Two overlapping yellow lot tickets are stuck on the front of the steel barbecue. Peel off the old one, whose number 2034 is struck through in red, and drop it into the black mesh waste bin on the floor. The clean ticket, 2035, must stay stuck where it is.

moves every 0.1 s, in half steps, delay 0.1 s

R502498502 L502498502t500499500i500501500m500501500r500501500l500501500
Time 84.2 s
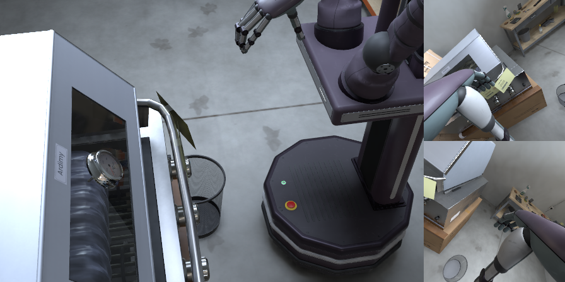C547 R491708600500600500401500484114t515476637i521609641m504609641r487610636l472611618e581664673 L530694508500600500599500516114t515524637i521391641m504391641r487390636l472389618e639669537

L499504496504498501500t500489502i500512500m500512500r500512500l501510503
L497512486509496502500t500488502l501511502
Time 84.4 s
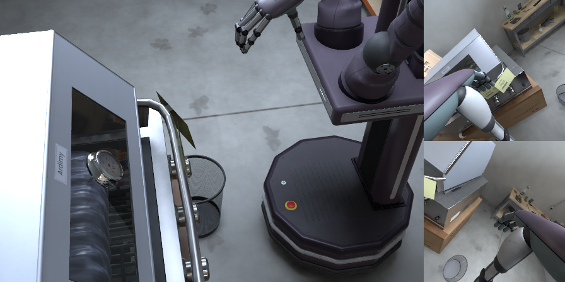C547 R491708600500600500401500484114t515476637i521609641m504609641r487610636l472611618e581664673 L530694508500600500599500516114t515523638i521392641m504391640r487391636l472390619e639669537

L493526471520492507500t500484501i500511500m500512500r500512500l500515501
L486540456528488509500t500486500i500512500m500512500r500512500l500512500
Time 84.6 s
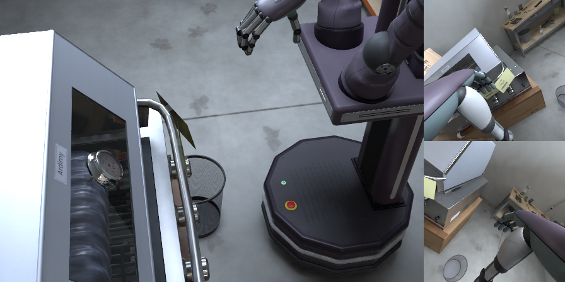C547 R491708600500600500401500484114t515476637i521609641m504609641r487610636l472611618e581664673 L530695507499600503599500517097t515513639i521402641m504402640r487401636l473400621e639669537

L483552440537484513500t500488500i500512500m500512500r500512500l500511500
L479560433541482515500t500492500i500512500m500512500r500512500l500510500
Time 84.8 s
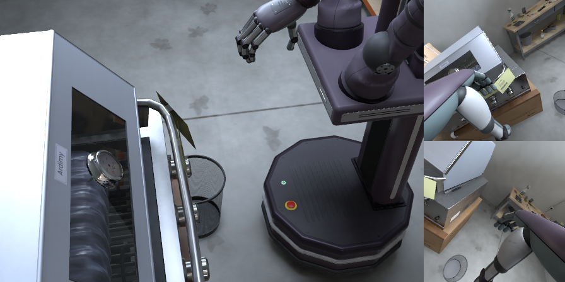C547 R491708600500600500401500484114t515476637i521609641m504609641r487610636l472611618e581664673 L528699504497599511598501520079t515503639i521409641m504409641r488409636l473409621e638669536

L479564429544480516500i500505500m500505500r500505500l500505500
L476566427546480516500t500496500i500505500m500505500r500505500l500504500
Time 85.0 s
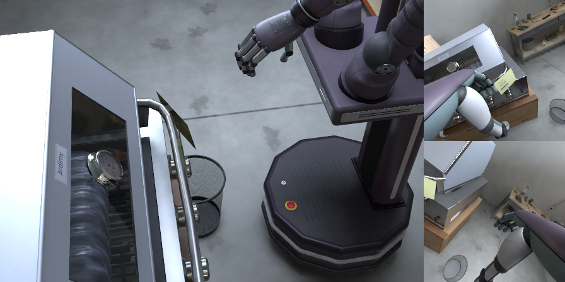C547 R491708600500600500401500484114t515476637i521609641m504609641r487610636l472611618e581664673 L526704499492597523597502525068t515499639i521416641m504416641r488416636l473415621e635669535

L476568427546480516500t500501500i500501500m500501500r500503500
L476568427546480516500t500490500i500507499m500504499l500501500
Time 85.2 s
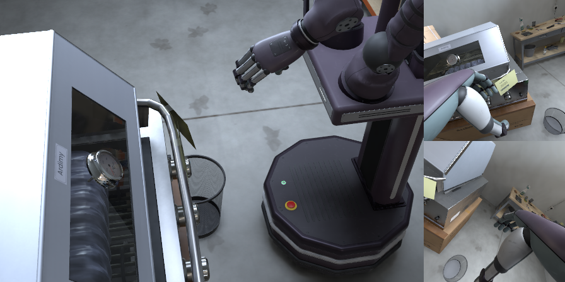C547 R491708600500600500401500484114t515476637i521609641m504609641r487610636l472611618e581664673 L524709493487593535595502531064t515497639i521418641m504418641r488418636l473417621e632669534

L478568427544480516500t500499500i500502500m500502500
L479566429544480518500t500489500i500507499m500504499
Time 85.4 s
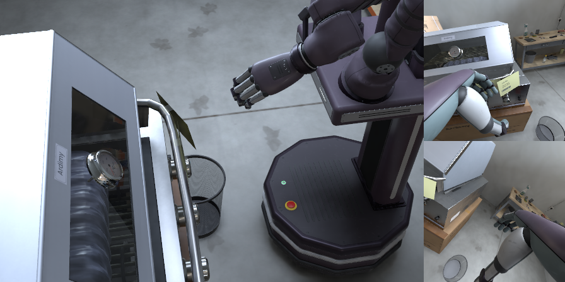C547 R491708600500600500401500484114t515476637i521609641m504609641r487610636l472611618e581664673 L521715488481587545593502536057t515493640i521422640m504420640r488419636l473417621e626669533

L479566429544480518500t500503500i500499500m500500501
L477564429542478521500i500498500m500499500
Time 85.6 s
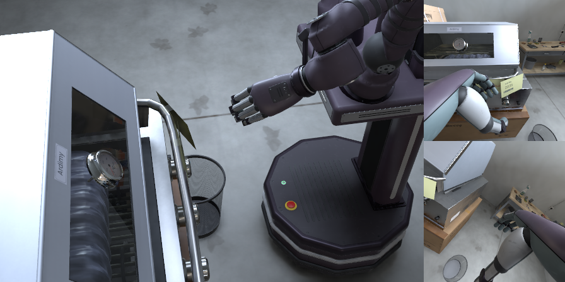C547 R491708600500600500401500484114t515476637i521609641m504609641r487610636l472611618e581664673 L519720483475580555591501541052t515490640i521424640m504422640r488419636l473417621e617669531

L474564427542478521500t500506500
L474566427543478523500
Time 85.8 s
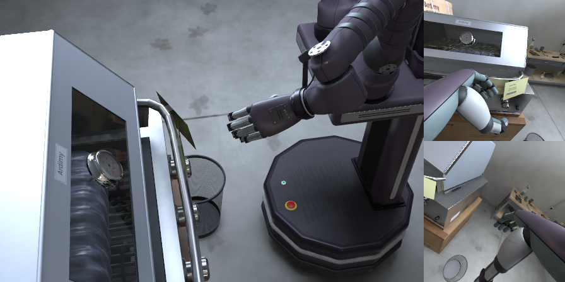C547 R491708600500600500401500484114t515476637i521609641m504609641r487610636l472611618e581664673 L517725477467571562589500546058t515494640i521421640m504421640r488419636l473417621e607670530

L474568427543478523500
L475568429543478523500
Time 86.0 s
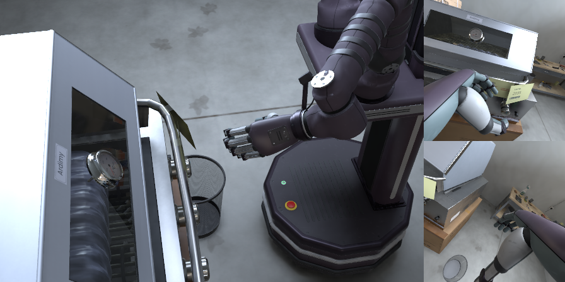C547 R491708600500600500401500484114t515476637i521609641m504609641r487610636l472611618e581664673 L514730472460562568586499551060t515495640i521421640m504420640r488419636l473417621e598673526

L473568430543478523500
L473566432541478525500
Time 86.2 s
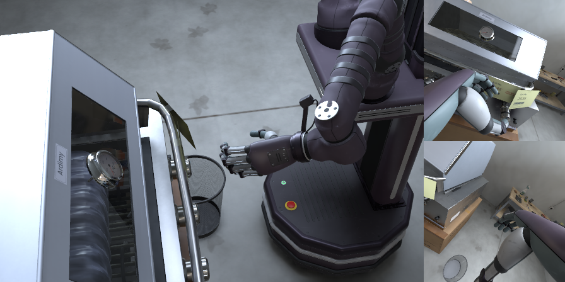C547 R491708600500600500401500484114t515476637i521609641m504609641r487610636l472611618e581664673 L512735466453551572583498556060t515495640i521421640m504420640r488419636l473417621e591678521

L471566432540476527500
L469562434536474530500
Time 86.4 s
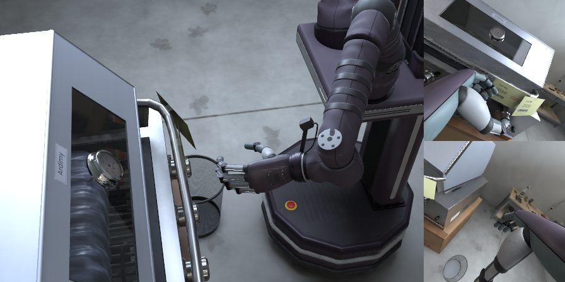C547 R491708600500600500401500484114t515476637i521609641m504609641r487610636l472611618e582664674 L509740460445539574580497560060t515495640i521421640m504420640r488419636l473417621e587685515

L468558437532472531500
L467554441530472531500
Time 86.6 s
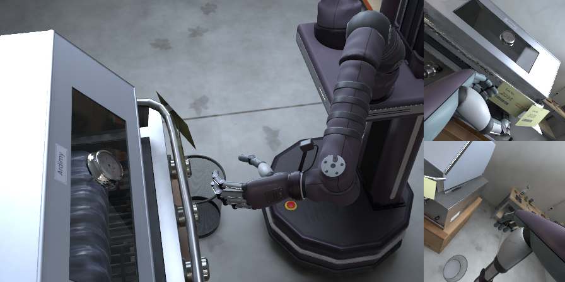C547 R491708600500600500401500484114t515476637i521609641m504609641r487610636l472611618e582664674 L506745455438527573576497565060t515495640i521421640m504420640r488419636l473417621e584691509

L468546457526474530500
L471538477523478524500
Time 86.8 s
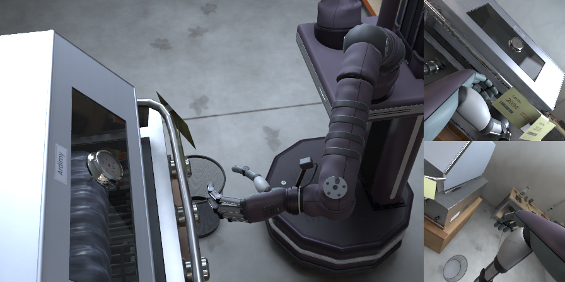C547 R491708600500600500401500484114t515476637i521609641m504609641r487610636l472611618e582664674 L502748450431515570571497571060t515495640i521421640m504420640r488419636l473417621e583696505

L477526498515484517500
L486514515
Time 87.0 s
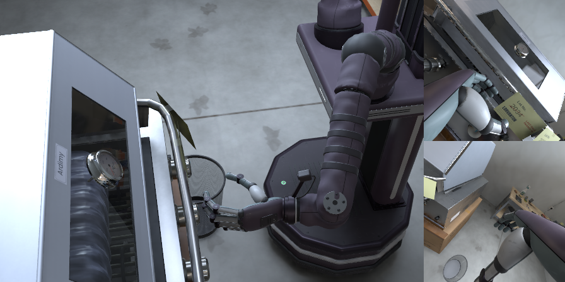C547 R491708600500600500401500484114t515476637i521609641m504609641r487610636l472611618e582664674 L500751448426506567567497574060t515495640i521421640m504420640r488419636l473417621e582700502

L493504518
hold
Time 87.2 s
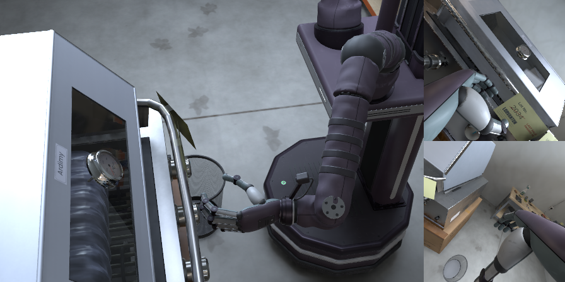C547 R491708600500600500401500484114t515476637i521609641m504609641r487610636l472611618e582664674 L498752449424503565565498576060t515495640i521421640m504420640r488419636l473417621e582701502

hold
hold
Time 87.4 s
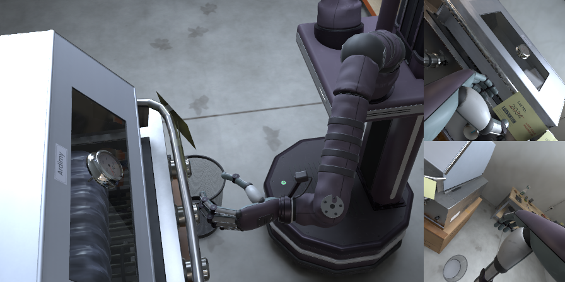C547 R491708600500600500401500484114t515476637i521609641m504609641r487610636l472611618e582664674 L498752450424502565565498576060t515495640i521421640m504420640r488419636l473417621e582701502

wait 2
L503496504
L503494506
hold
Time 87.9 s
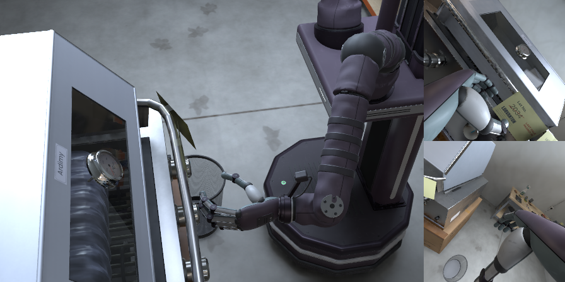C547 R491708600500600500401500484114t515476637i521609641m504609641r487610636l472611618e582664674 L498752450424502565565498576060t515495640i521421640m504420640r488419636l473417621e582700502

hold
L503496504
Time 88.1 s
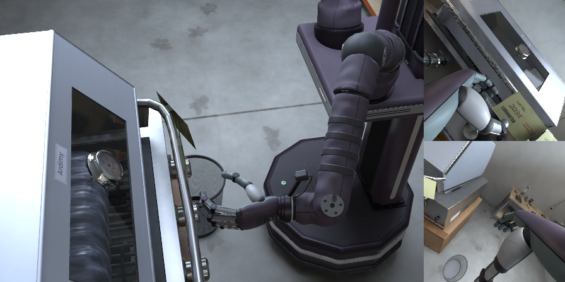C547 R491708600500600500401500484114t515476637i521609641m504609641r487610636l472611618e582664674 L498752450424502565565498576060t515495640i521421640m504420640r488419636l473417621e582700502

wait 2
L489498506
L474500511
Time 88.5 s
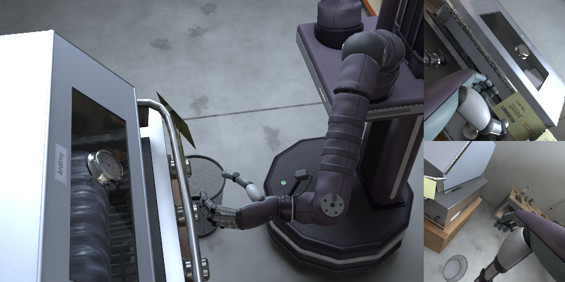C547 R491708600500600500401500484114t515476637i521609641m504609641r487610636l472611618e582664674 L498752450424503565565498576060t515495640i521421640m504420640r488419636l473417621e582700502

L459502518
L451504523
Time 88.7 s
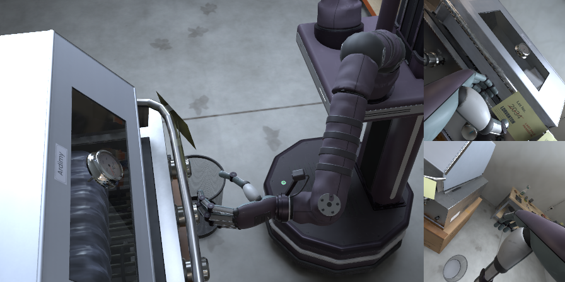C547 R491708600500600500401500484114t515476637i521609641m504609641r487610636l472611618e582664674 L496752451424503565565498576060t515495640i521421640m504420640r488419636l473417621e581700503

L452504527502500502500
L457502532
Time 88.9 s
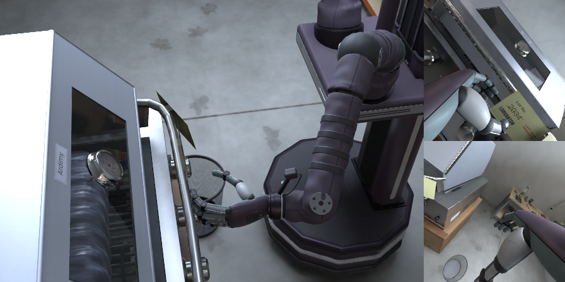C547 R491708600500600500401500484114t515476637i521609641m504609641r487610636l472611618e582664674 L492753452424502565565498576060t515495640i521421640m504420640r488419636l473417621e580701503

L463502533
L470500534e483494515
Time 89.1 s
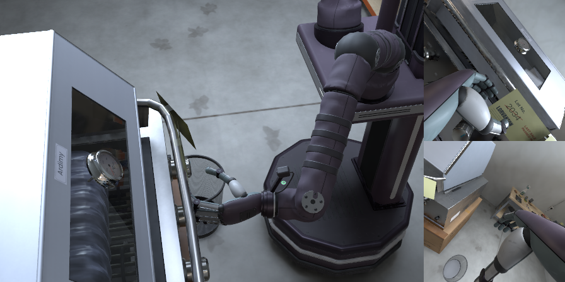C547 R491708600500600500401500484114t515476637i521609641m504609641r487610636l472611618e582664674 L488753455424501565565497576060t515495640i521421640m504420640r488419636l473417621e578701504

L478498533
L485500529
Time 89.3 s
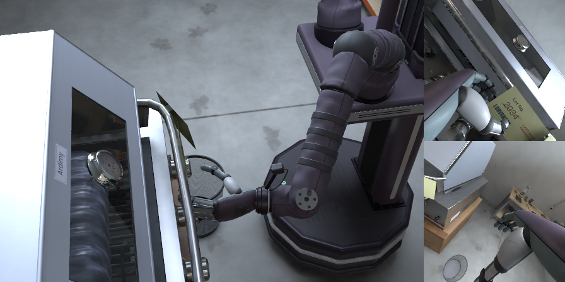C547 R491708600500600500401500484114t515476637i521609641m504609641r487610636l472611618e582664674 L485753457424501565565497576060t515495640i521421640m504420640r488419636l473417621e577700505

L492498522
L496498513
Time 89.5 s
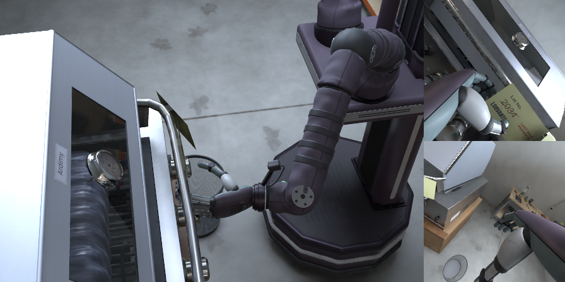C547 R491708600500600500401500484114t515476637i521609641m504609641r487610636l472611618e582664674 L484754459424501565565497576060t515495640i521421640m504420640r488419636l473417621e576700506

hold
hold
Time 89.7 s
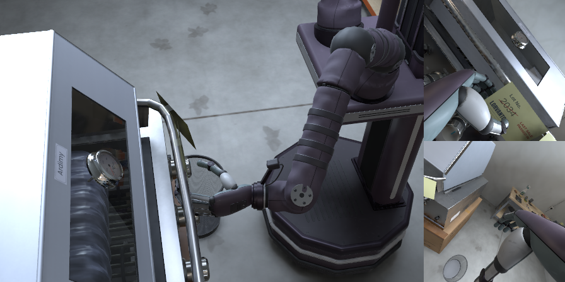C547 R491708600500600500401500484114t515476637i521609641m504609641r487610636l472611618e582664674 L484754460424501565565497576060t515495640i521421640m504420640r488419636l473417621e576699506

hold
hold
Lt500484500i501505501m499506501
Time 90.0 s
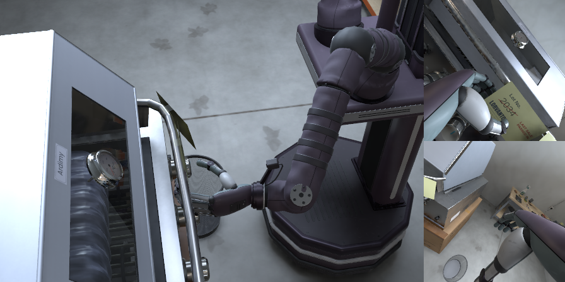C547 R491708600500600500401500484114t515476637i521609641m504609641r487610636l472611618e582664674 L484754460424501565565497576060t515495640i521421640m504420640r488419636l473417621e576699506

Lt498480501m499505502
Lt499479499i501506501m500506501
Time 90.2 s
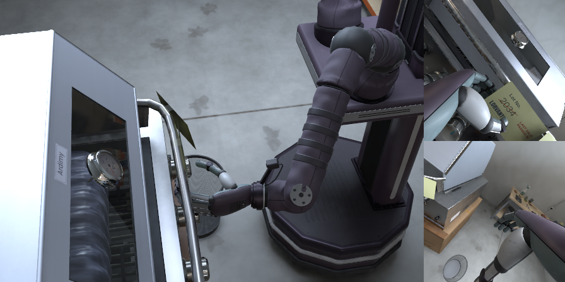C547 R491708600500600500401500484114t515476637i521609641m504609641r487610636l472611618e582664674 L484754460424501565565497576049t515487640i522423641m504423641r488419636l473417621e576699506

Lt501480497i500507500m500507500
Lt503480497i499507500m500508500
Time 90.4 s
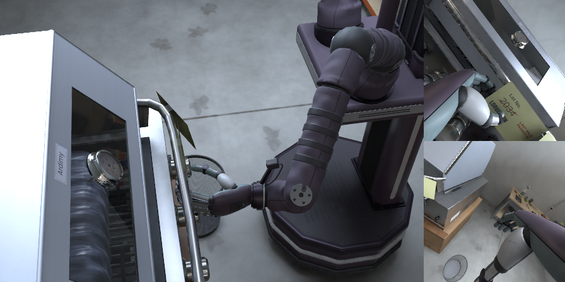C547 R491708600500600500401500484114t515476637i521609641m504609641r487610636l472611618e582664674 L484754460424501565565497576033t514474640i522427641m504426642r488419636l473417621e576699506

Lt503481496i499507500m500507500
Lt503484494i499507499m501508499
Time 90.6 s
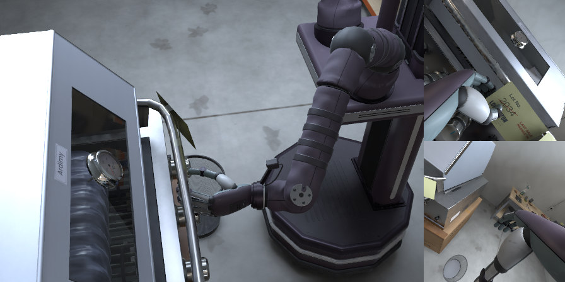C547 R491708600500600500401500484114t515476637i521609641m504609641r487610636l472611618e582664674 L484754460424501565565497576014t516461638i521432641m503432642r488419636l473417621e576699506

Lt502488494i500506499
Lt502490494m500503499
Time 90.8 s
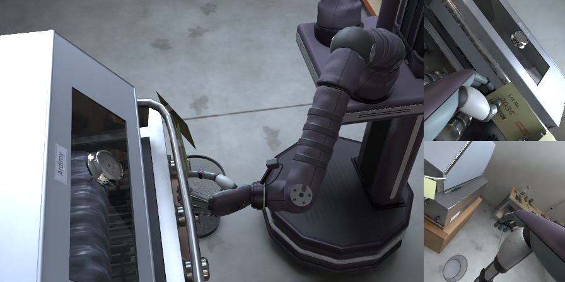C547 R491708600500600500401500484114t515476637i521609641m504609641r487610636l472611618e582664674 L484754460424501565565497576000t518451634i521436641m504437641r488419636l473417621e576699506

Lt501493495m500501499
Lt502492496i500502500m499503499
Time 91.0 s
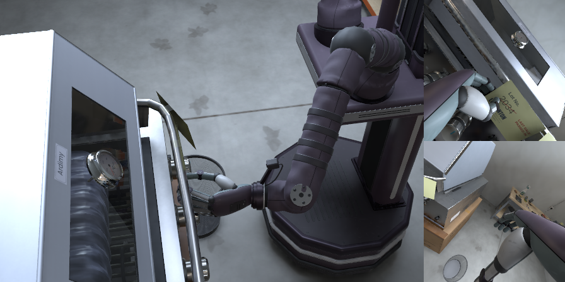C547 R491708600500600500401500484114t515476637i521609641m504609641r487610636l472611618e582664674 L484754460424501565565497576000t519447631i521437641m504437641r488419636l473417621e576699506

Lt502492496i499504500m500505498
Lt501494498i499506499m500507497
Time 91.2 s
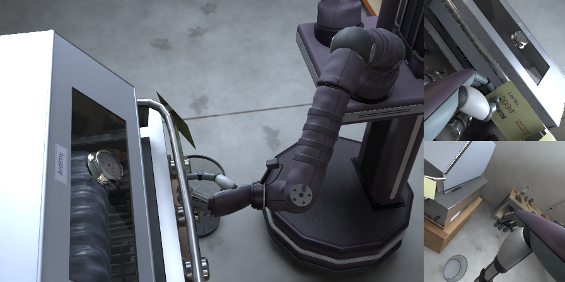C547 R491708600500600500401500484114t515476637i521609641m504609641r487610636l472611618e582664674 L484754460424501565565497576000t519445630i521437641m504436641r488419636l473417621e576699506

Lt501495499i499508498m500509496
L504498501t501496500i500509497m500510496
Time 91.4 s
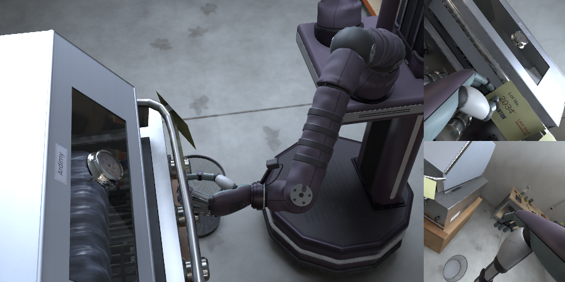C547 R491708600500600500401500484114t515476637i521609641m504609641r487610636l472611618e582664674 L484754460424501565565497576000t519445630i521437642m504436641r488419636l473417621e576699506

L513498502500496500500t501497500m501510496
L522498500500490500500
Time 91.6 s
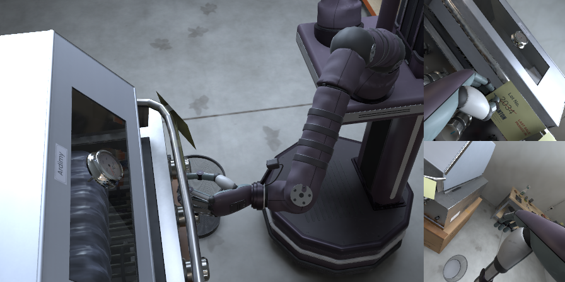C547 R491708600500600500401500484114t515476637i521609641m504609641r487610636l472611618e582664674 L484754460424501565565497576000t519447633i521438641m503438641r488419636l473417621e576699506

L530496496500488500500
L537494491500486500500
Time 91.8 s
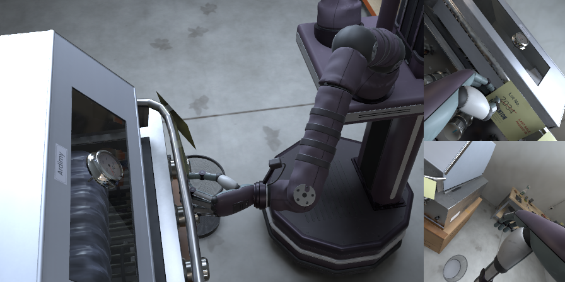C547 R491708600500600500401500484114t515476637i521609641m504609641r487610636l472611618e582664674 L486754460422501563563497578000t519449633i521439641m504439641r488419636l473417621e577698506

L539496482498488500500
L543496478
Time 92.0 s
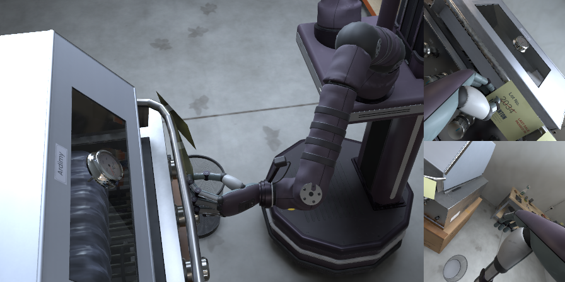C547 R491708600500600500401500484114t515476637i521609641m504609641r487610636l472611618e582664674 L488753459420501560560497580000t519449634i521439641m504439641r488419636l473417621e579697507

L546498475
L555498478
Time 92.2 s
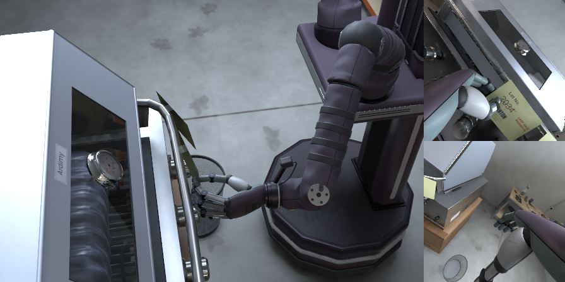C547 R491708600500600500401500484114t515476637i521609641m504609641r487610636l472611618e582664674 L491753457419501558558498581000t519449634i521439641m504440640r488419636l473417621e580696507

L564498482500502500500
L573496488500506500500
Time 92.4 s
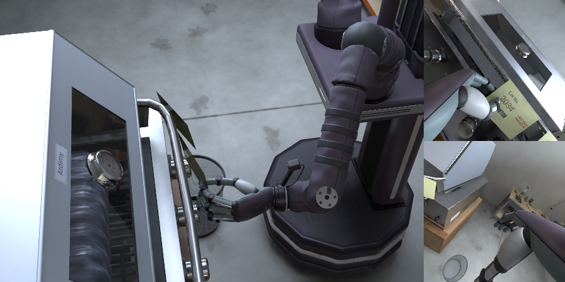C547 R491708600500600500401500484114t515476637i521609641m504609641r487610636l472611618e581664674 L496754455418502558558498582000t519449634i521439641m504441640r488419636l473417621e582696506

L582496495500510500500
L587496500500512500500t499495495i499499499m499495501
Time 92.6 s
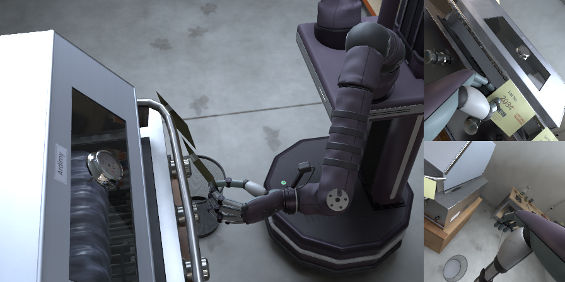C547 R491708600500600500401500484114t515476637i521609641m504609641r487610636l472611618e581664674 L501753454419502559559498581000t519449634i521439641m504442640r488419636l473417621e584695505

L580498503500512500500t499494494m499492502
L566498506500510500500t498494494m498492502
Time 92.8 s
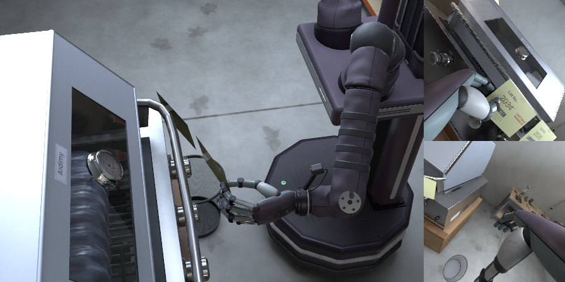C547 R491708600500600500401500484114t515476637i521609641m504609641r487610636l472611618e581664674 L508753454421502562562498579000t519447632i521437641m504439640r488419636l473417621e586695504

L544498506500508500500t499494495i500503499m499495501
Lt500497498i500505499m500501500
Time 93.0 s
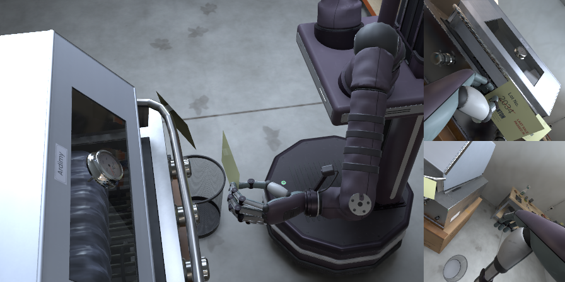C547 R491708600500600500401500484114t515476637i521609641m504609641r487610636l472611618e581664674 L513754454423502564564497577000t518444628i520436641m503433642r488419636l473417621e588695504

L511496502t501500502i501507499m501505499
hold
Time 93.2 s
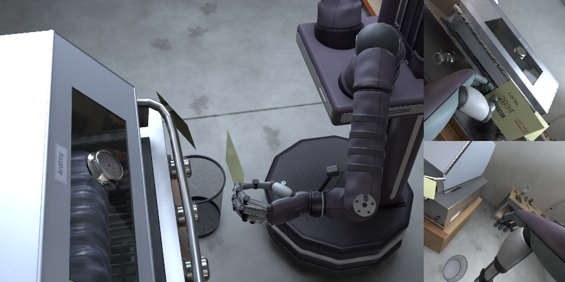C547 R491708600500600500401500484114t515476637i521609641m504609641r487610636l472611618e581664674 L515754454424502565565497576000t517443627i521437641m503434642r488419636l473417621e589695503

hold
Lt502503503i499502499m501505498
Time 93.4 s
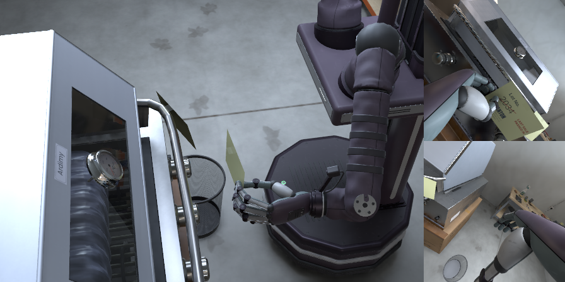C547 R491708600500600500401500484114t515476637i521609641m504609641r487610636l472611618e581664674 L515753454424502565565497576000t518445630i522438641m504436642r488419636l473417621e589695503

R503500504 Lt503502503i498502499m501508497
R503506504e500508500 L503504504t503502502i497502498m501509496e494508501
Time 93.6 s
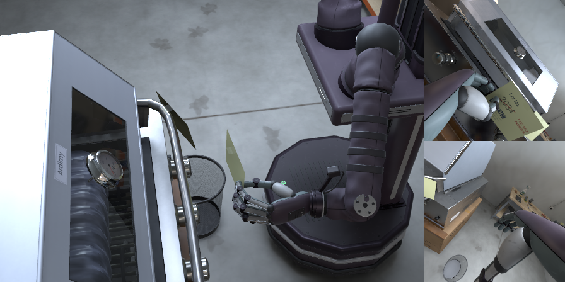C547 R491708600500600500401500484114t515476637i521609641m504609641r487610636l472611618e581664674 L515753454424502565565497576000t519448632i521438641m504438641r488419636l473417621e589695503

R503518504e500520500 L503516504t502498500m501507497e494520501
R501532504e500536498 L501532504t500494497i500503498m500502499e494536501
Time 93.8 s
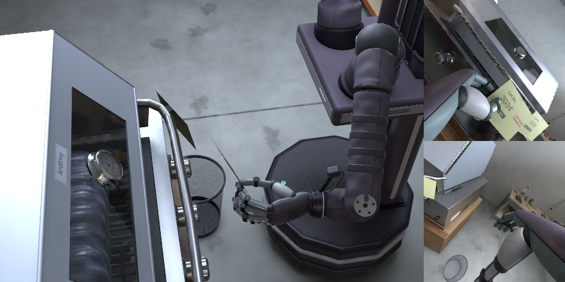C547 R491708600500600500401500484114t515476637i521609641m504609641r487610636l472611618e582664674 L516754454424502565565497576000t521450634i519438640m505443638r488419636l473417621e589695503

R501548504e500548500 L500548502t498491494i502504499m499496502e498550498
R502562502e500554500 L500562502e497560496
